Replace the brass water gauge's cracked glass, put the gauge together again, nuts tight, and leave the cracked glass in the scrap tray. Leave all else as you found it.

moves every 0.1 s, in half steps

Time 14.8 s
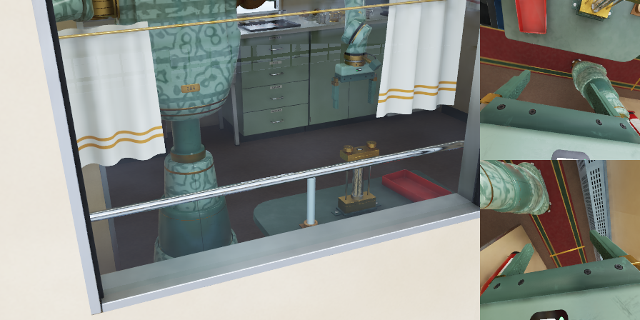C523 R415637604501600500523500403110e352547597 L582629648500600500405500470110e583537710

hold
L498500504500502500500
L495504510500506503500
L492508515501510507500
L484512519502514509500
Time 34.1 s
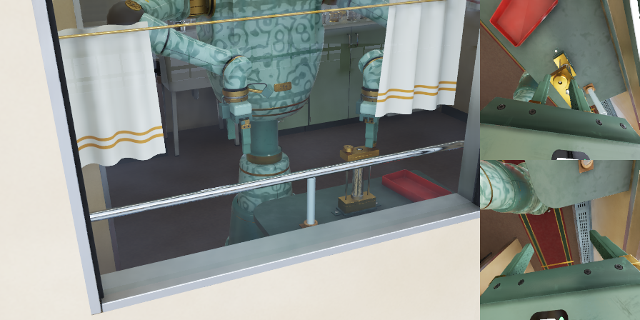C523 R493637590500600500534500406110e430547577 L587642601500600500447500415036e630576657

L498500501500618500500
L498500501500618500500
L500498500500618500500
L500500500500620500500
L500500500500620500500
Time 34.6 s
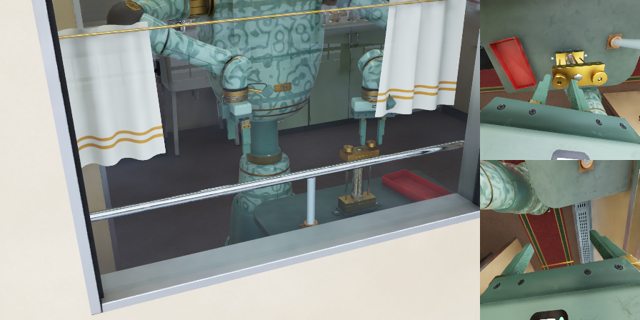C523 R493637590500600500534500406110e430547577 L587642601500600500400500508036e630579658

L500500500500618500500
L501500502500618500500
L501500502500618500500
L498498501500618500500e497510505
L498498501500618500500
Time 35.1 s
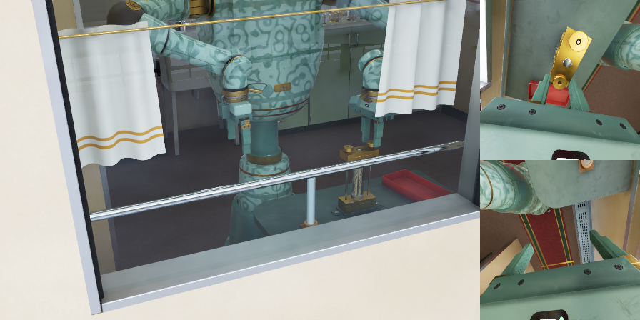C523 R493637590500600500534500406110e430547577 L587642601500600500462500592036e629580659

L500500500500618500500
L501500502500618500500
L500500500500610500464
L500500500500570500500
hold
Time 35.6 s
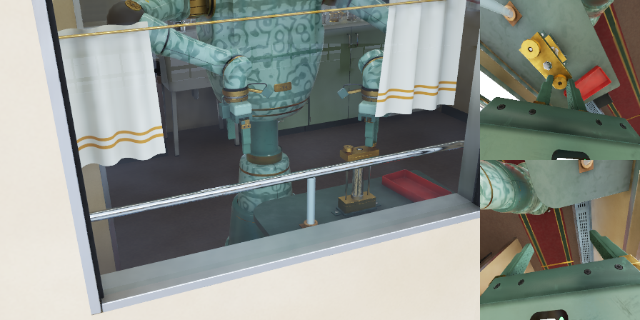C523 R493637590500600500534500406110e430547577 L587642601500600500553500585027e629581659

L498500501500504500500
L498500501500492500500
L498500501500450500500
L500500500500406500500
L500500500500386500500
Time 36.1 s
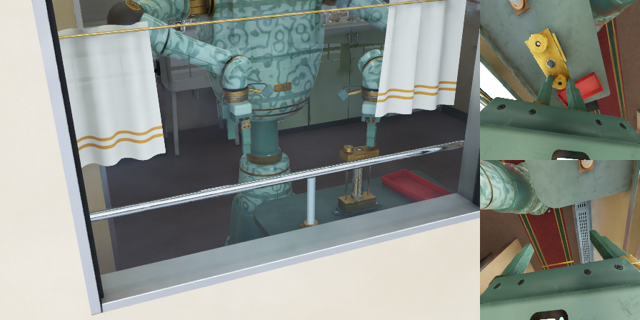C523 R493637590500600500534500406110e430547577 L587642601500600500522500598027e629581659

L498500501500382500500
L498500501500382500500e500500500
L498500501500382500500
L498500501500382500500
L498500501500382500500
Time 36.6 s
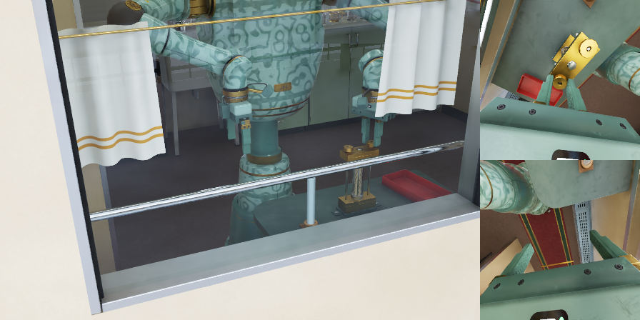C523 R493637590500600500534500406110e430547577 L587642601500600500424500565027e629580659

L500500503502382499500
L500498503502382499500
L497498503500382500500
L497498503500380500500
L497498503500380500500
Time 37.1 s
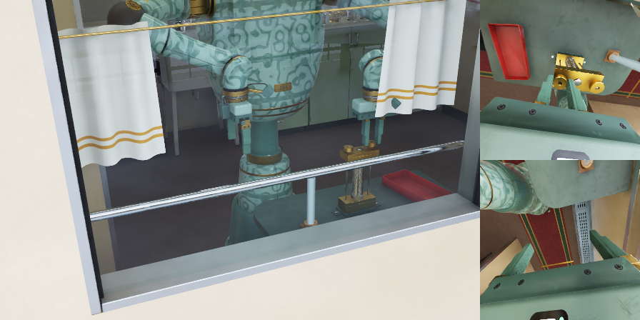C523 R493637590500600500534500406110e430547577 L587642601500600500408500461027e630577658

L497498503502382499500
L497498503502382499500e499498498
L497498503502390499500
L497498503500430500500
hold
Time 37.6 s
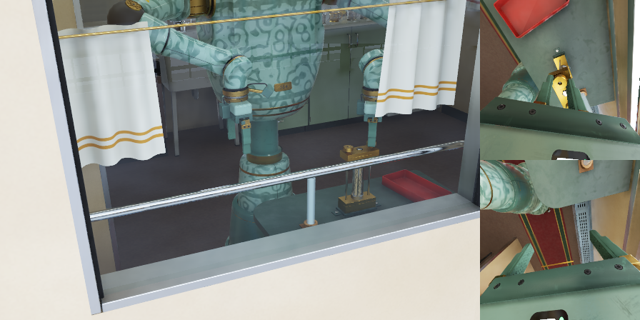C523 R493637590500600500534500406110e430547577 L587642601500600500475500403027e630576658

hold
hold
L496500501500500500510
L496500501500500500509
hold
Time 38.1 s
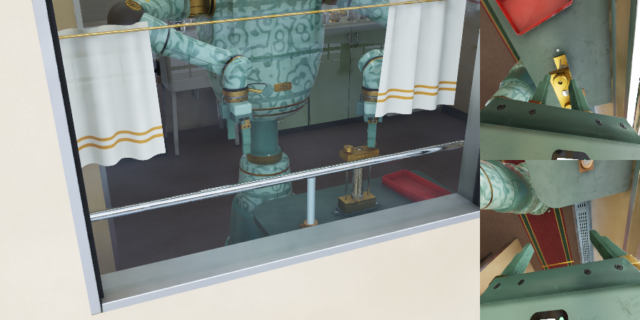C523 R493637590500600500534500406110e430547577 L587642601500600500480500402036e630577657

hold
L500498500500528500500
L501498502500574500500
L500498500500606500500
L500500500500616500500
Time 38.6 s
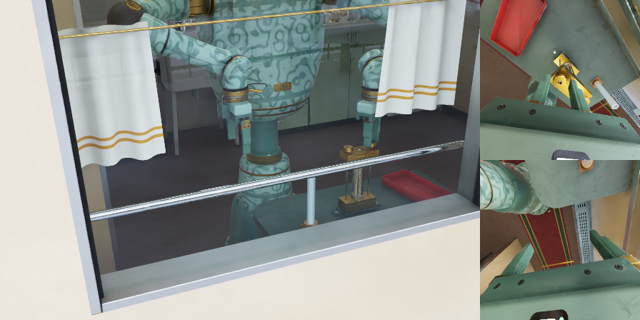C523 R493637590500600500534500406110e430547577 L587642601500600500430500429036e630577658

L498500501501618502500
L500500503500618500500
L500500500500618500500
L500500500500618500500e495512504
L500498500500620500500
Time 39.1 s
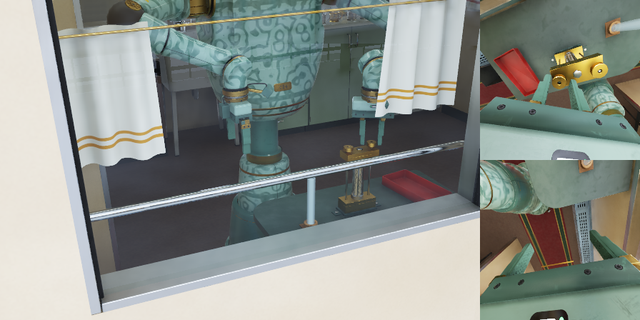C523 R493637590500600500534500406110e430547577 L587642601500600500404500529036e629579658

L501500502500618500500
L501500502500618500500
L500500500498618501500
L500498500498618501500
L498500501500618500500
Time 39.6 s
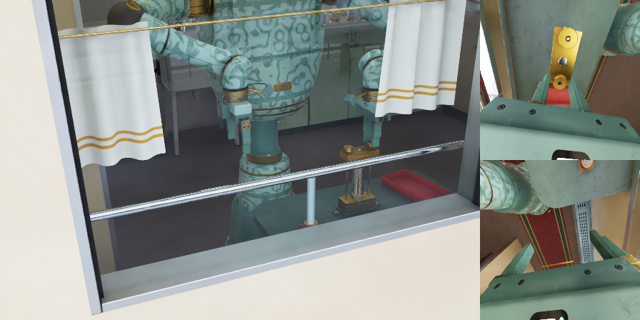C523 R493637590500600500534500406110e430547577 L587642601500600500483500599036e629580659

L498500501500618500500
L498500501500618500500e495512504
L501500502500592500464
L500500500500546500500
hold
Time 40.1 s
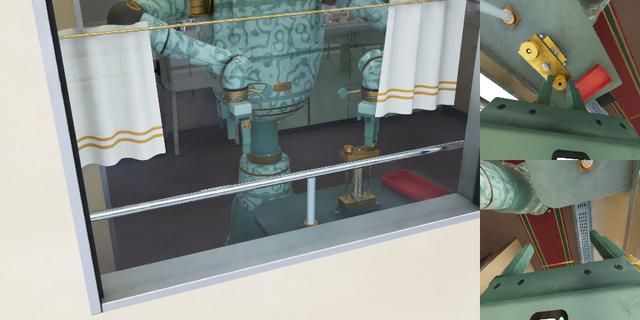C523 R493637590500600500534500406110e430547577 L587642601500600500555500584026e628582660

hold
L500498500500472500500
L500498500500426500500
L500498500500394500500
L500498500500384500500
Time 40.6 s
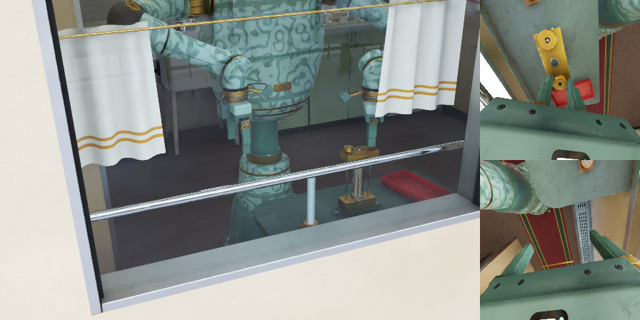C523 R493637590500600500534500406110e430547577 L587642601500600500512500599026e629581659

L500498500502380499500
L501498502502380499500
L500498503502382499500
L500498503502382499500
L500498503502382499500
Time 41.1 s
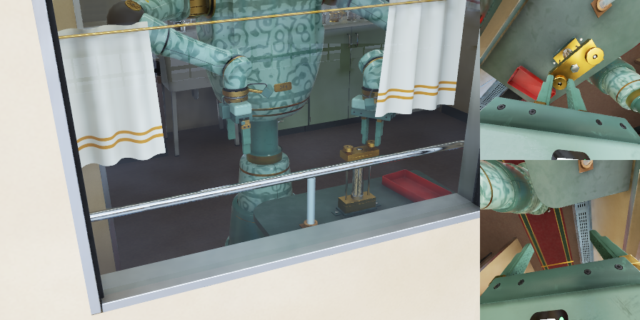C523 R493637590500600500534500406110e430547577 L587642601500600500412500547026e629579658

L500498503502382499500
L498498504502382499500e500500500
L498498504500382500500
L498498504500382500500
L497498503502380499500
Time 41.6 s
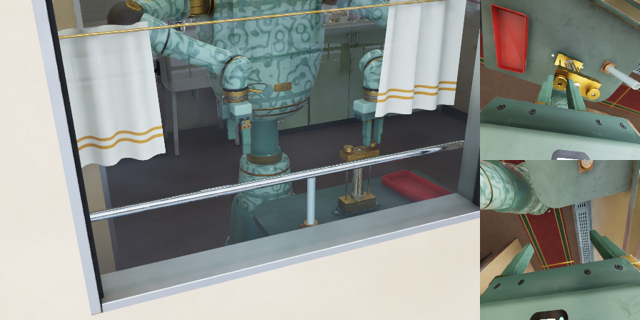C523 R493637590500600500534500406110e430547577 L587642601500600500418500442026e630578658

L495498504502382499500
L495498504500382500500
L495498504501408502500
L494498502501454502500
hold
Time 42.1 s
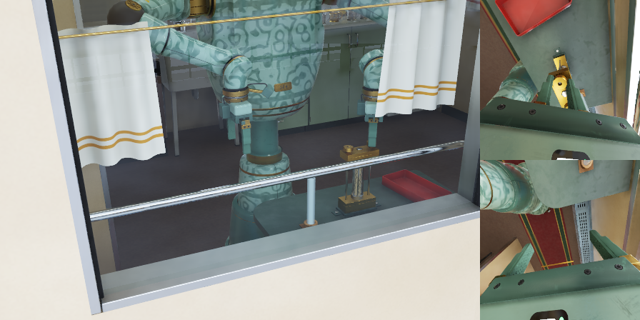C523 R493637590500600500534500406110e430547577 L587642601500600500480500402026e630576658

hold
L494498502500500500510
hold
L494498502501502502500
hold
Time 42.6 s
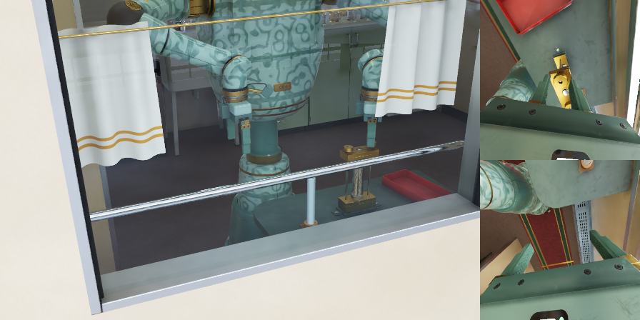C523 R493637590500600500534500406110e430547577 L587642601500600500480500402036e630576657

L502500499500508500500
L502500499500548500500
L500500500500594500500
L498498501500616500500
L500498503500618500500
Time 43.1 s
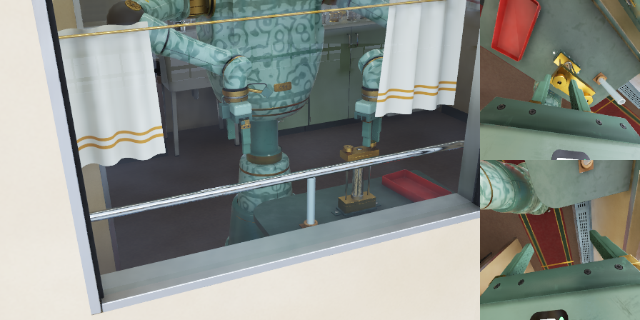C523 R493637590500600500534500406110e430547577 L587642601500600500422500437036e630577657

L500500503500618500500
L500500500500616500500e497512505
L500500500501618502500
L500500500501618502500
L500500500498620501500
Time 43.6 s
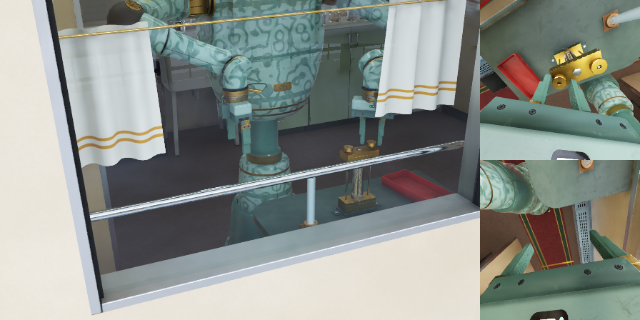C523 R493637590500600500534500406110e430547577 L587642601500600500408500540036e629579658

L500500503498618501500
L500500503500618500500
L500498500500618500500
L499498498500618500500
L500498500498618501500
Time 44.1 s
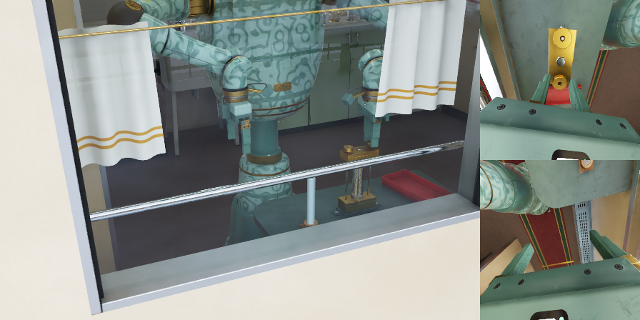C523 R493637590500600500534500406110e430547577 L587642601500600500494500600036e629580659

L501500502498618501500e498512507
L501500502500610500464
L498500501500570500500
L500498500500526500500
hold
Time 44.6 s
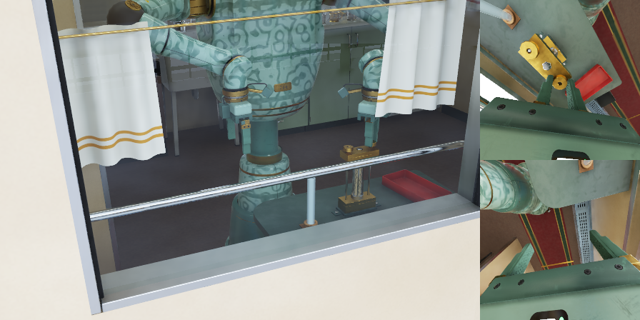C523 R493637590500600500534500406110e430547577 L587642601500600501555499584027e628582659

L500498500497492500500
L500498500499450498500
L500498500500406500500
L500498500500386500500
L498498501500382500500
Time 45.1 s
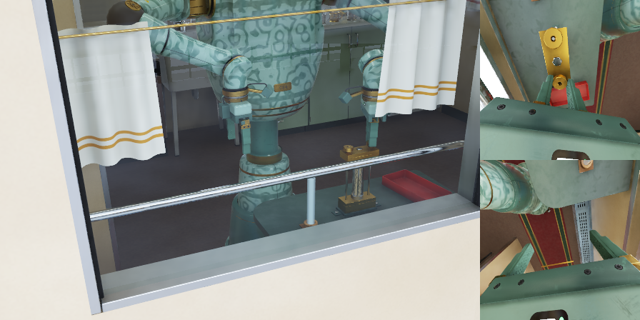C523 R493637590500600500534500406110e430547577 L587642601500600500490500599027e629581659

L498498501500382500500
L498498501502382499500
L500498503502382499500
L500498503500382500500e500498500
L500498503500382500500
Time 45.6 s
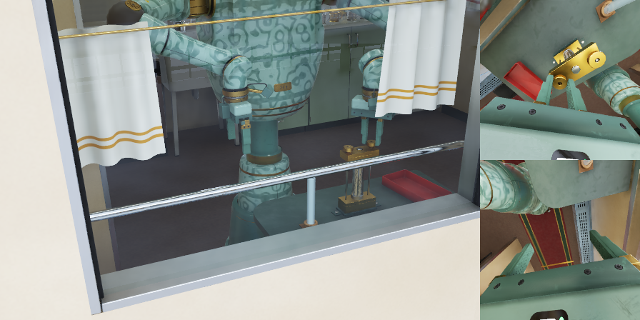C523 R493637590500600500534500406110e430547577 L587642601500600500407500537027e629579658

L500498503500382500500
L497498503502382499500
L497498503502382499500
L497498503500382500500
L497498503500382500500
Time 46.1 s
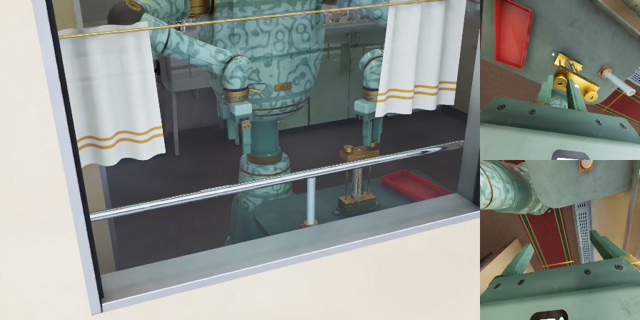C523 R493637590500600500534500406110e430547577 L587642601500600500425500434027e630577658

L497498503502382499500
L497498503502390499500
L497498503500430500500
L496498501500474500500
hold
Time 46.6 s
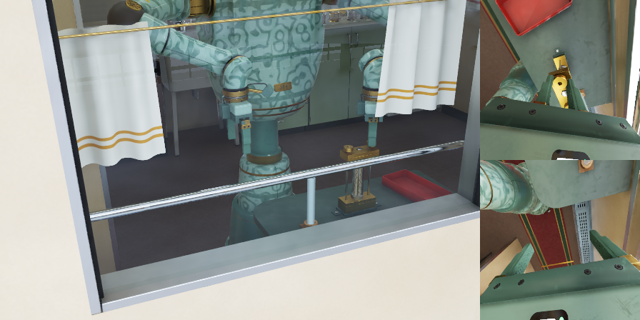C523 R493637590500600500534500406110e430547577 L587642601500600500480500402027e630576657

hold
L496498501501502502510
L496498501501502502509
hold
hold
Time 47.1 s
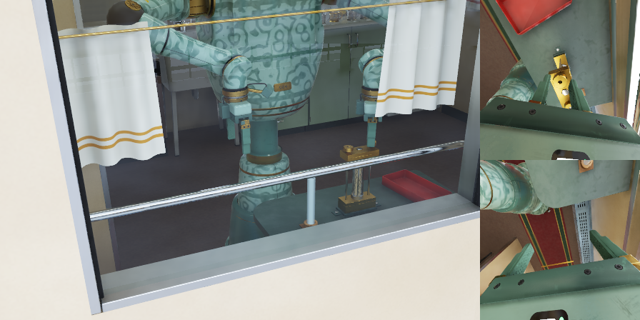C523 R493637590500600500534500406110e430547577 L587642601500600500480500402036e630576657

L501500502500508500500
L501500502500550500500
L500500500500592500500
L498498501500614500500e497514505
L498498501498618501500
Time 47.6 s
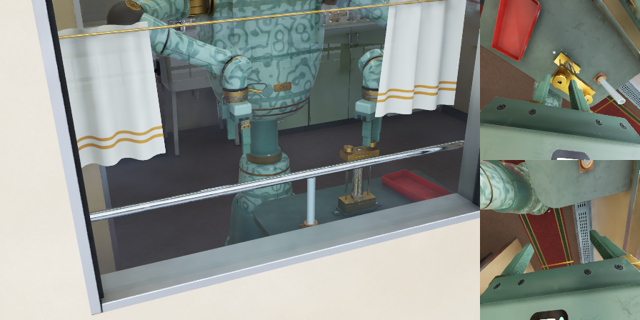C523 R493637590500600500534500406110e430547577 L587642601500600500423500437036e630577658

L500500500498618501500
L500500500500618500500
L500500500500620500500
L500500500500620500500
L501500502500618500500
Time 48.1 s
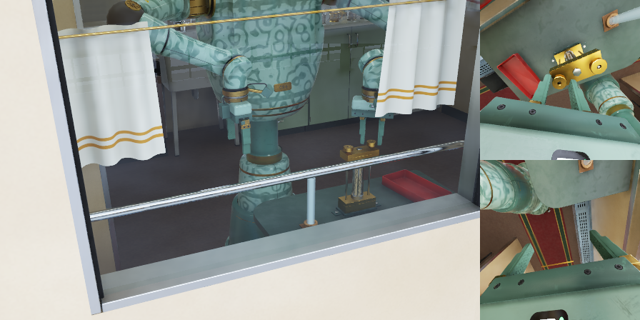C523 R493637590500600500534500406110e430547577 L587642601500600500408500540036e629579658

L500498503500618500500
L498498501498618501500
L500500500498618501500
L500500500500616500500
L500500500500618500500e495510504
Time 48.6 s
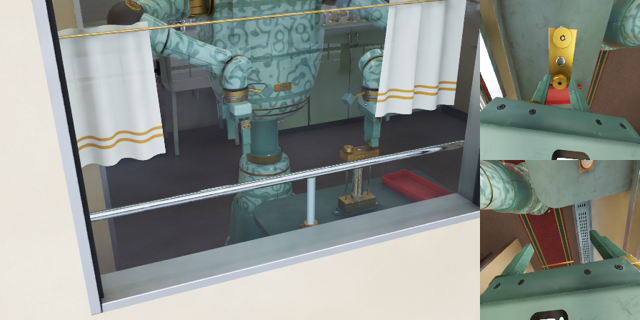C523 R493637590500600500534500406110e430547577 L587642601500600500493500600036e629580659

L498498501500620500500
L500500503500610500464
L500500500498568501500
L500500500498526501500
hold
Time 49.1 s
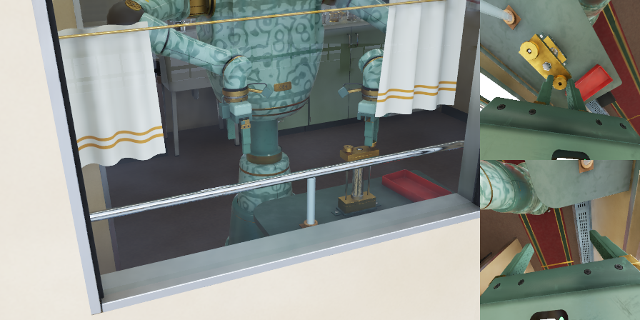C523 R493637590500600500534500406110e430547577 L587642601500600500555500584026e628582660

L500498500500492500500
L500498500500450500500
L500498500499406498500
L500498500500386500500
L500498500500384500500
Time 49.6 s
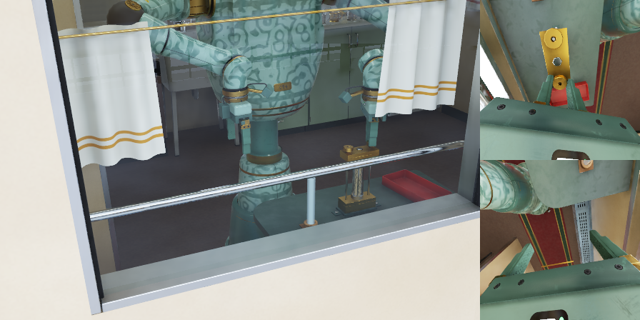C523 R493637590500600500534500406110e430547577 L587642601500600500489500599026e629580659

L501498502502384499500
L501498502502382499500
L500498503502382499500e502500499
L500498503500382500500
L500498503500382500500
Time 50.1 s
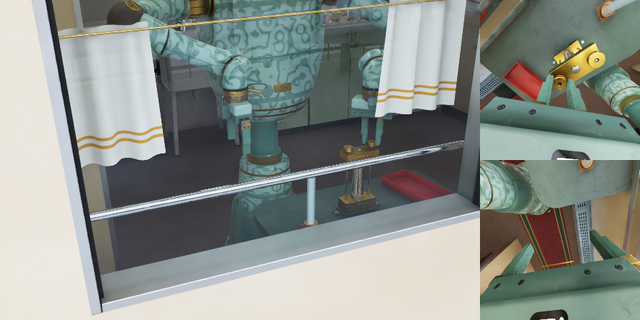C523 R493637590500600500534500406110e430547577 L587642601500600500407500537026e629580659

L498498504502380499500
L498498504502380499500
L498498504500382500500
L498498504500384500500
L495498504500382500500
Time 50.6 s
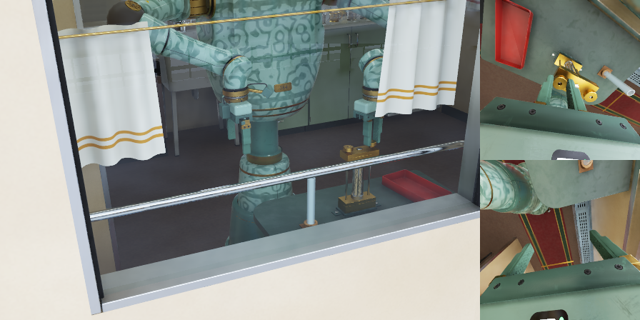C523 R493637590500600500534500406110e430547577 L587642601500600500425500434026e630577658

L495498504500382500500
L495498504501390502500
L495498504501430502500
hold
L494498502501496502500
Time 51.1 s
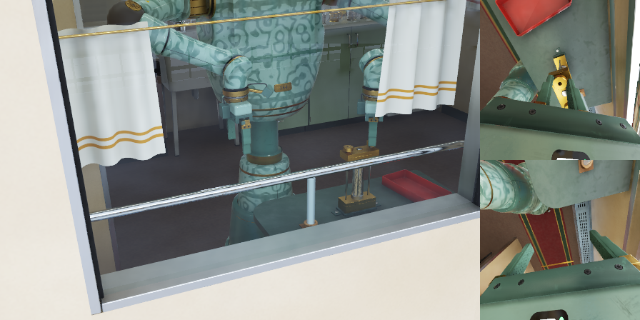C523 R493637590500600500534500406110e430547577 L587642601500600500479500402026e631576657

hold
hold
L494498502500502500510
hold
hold
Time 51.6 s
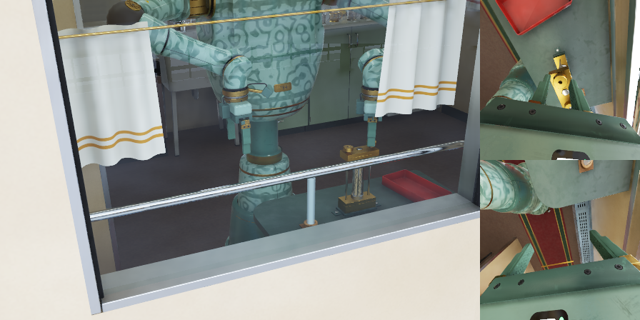C523 R493637590500600500534500406110e430547577 L587641601500600500479500402036e631576657

hold
L500500500501508502500
L500500500500542500500
L500500500500580500500
L498500501500598500500e495512504
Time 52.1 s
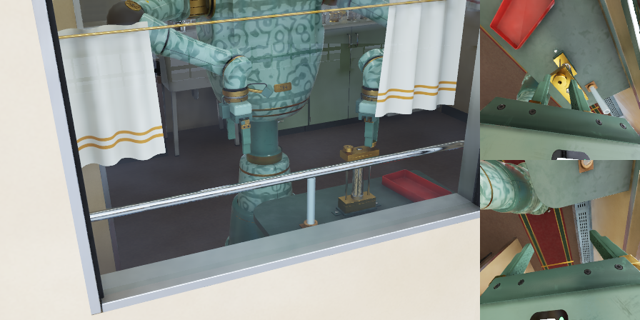C523 R493637590500600500534500406110e430547577 L587642601500600500443500418036e630576657

L500500500500600500500
L501500502500602500500
L501498502500602500500
L498498501500602500500
L498500501500602500500
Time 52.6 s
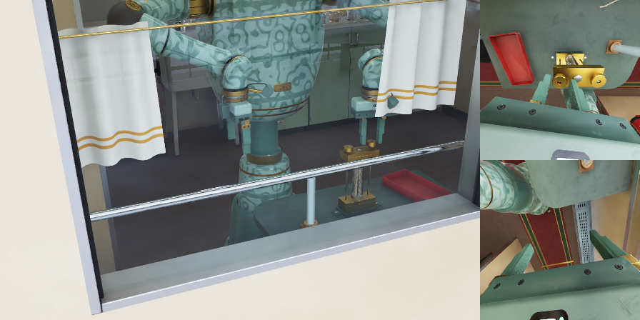C523 R493637590500600500534500406110e430547577 L587642601500600500400500498036e630578658

L500500500500602500500
L500500500500594500464
L500500500500560500500
hold
hold
